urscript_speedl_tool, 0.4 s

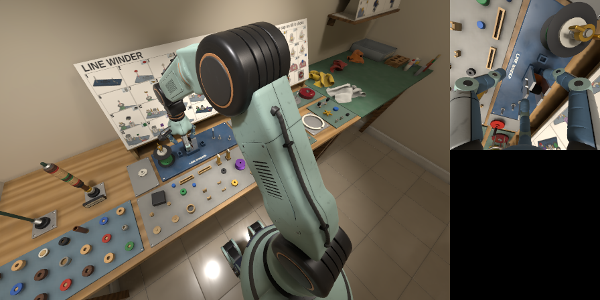R -178 541 446, 0 100 0, -44 0 90, 70, tips 0 -44 147, 37 22 147, -37 21 147. Base. Camera 669, 0 80 60, 100 0 0

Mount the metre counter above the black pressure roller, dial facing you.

speedl(in_tool([0.186, -0.197, 0.035, 0.00, 0.00, 0.69]), a=5)
rq_move(115)
set_thumb([0.000, 0.000, 0.000])
set_index([0.000, 0.000, 0.000])
set_middle([0.000, 0.000, 0.000])
set_base([0.000, 0.000, 0.000])
